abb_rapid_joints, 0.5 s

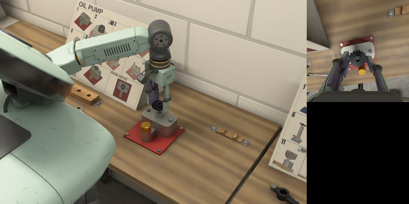R joints -62 107 71 106 68 103 143, 664 44 116, 0 0 -100, -21 -98 0, 48. Torso joints 584. Base. Camera -171 -541 914, 64 46 -62, 59 -81 0
MoveAbsJ [-62.5,106.8,70.5,106.4,67.6,102.8,143.0], vmax, fine, tool0;
g_MoveTo 48.4;
Set_torso [583.9];
Set_base [0.0,0.0,0.0];

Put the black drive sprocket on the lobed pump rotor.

MoveAbsJ [-62.6,106.6,70.9,107.1,68.2,102.3,142.5], vmax, fine, tool0;
g_MoveTo 39.3;
Set_base [0.2,0.0,0.0];
